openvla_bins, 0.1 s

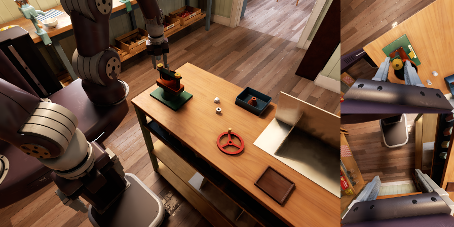R -160 172 436, 7 66 75, 66 -59 46, 94. L -49 -234 906, 7 66 75, 99 -11 0, 41. Base. Camera 693, -7 -66 -75

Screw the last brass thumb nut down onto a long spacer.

128 128 128 128 128 128 255 128 128 128 125 98 94 106 128 128 128
